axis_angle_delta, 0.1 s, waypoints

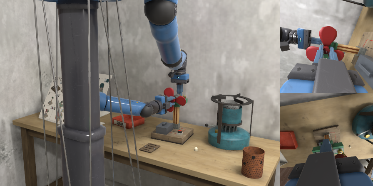R 672 -25 225, 3 -2 -100, 5 -100 2, 0. L 566 -27 213, 99 -14 1, 1 -1 -100, 22. Base. Camera -949 -783 666, 82 52 -24, 54 -84 0

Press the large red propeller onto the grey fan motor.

right position: -0.9 0.1 -0.3; rotation: -0.17 0.91 -0.37 1.3
left position: 0.9 0.1 0.2; rotation: -0.99 -0.10 0.07 1.0; gripper: 1.3
base: 0.0 0.0 0.0
